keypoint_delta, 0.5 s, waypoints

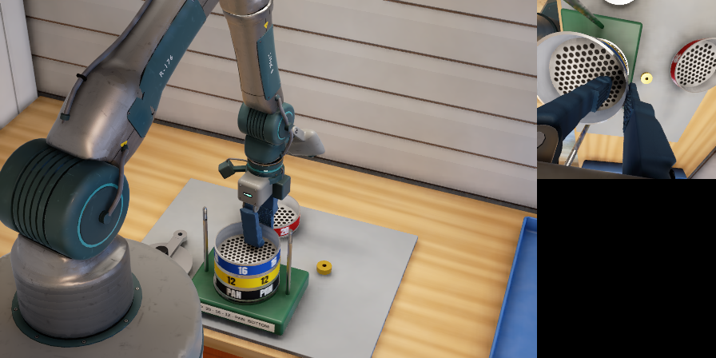R 13 1073 1280, 0 100 0, 49 0 87, 24. Base. Camera 1203, 1 60 80, 100 -2 0

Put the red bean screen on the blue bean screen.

R510459528498501501500501500 B500500500
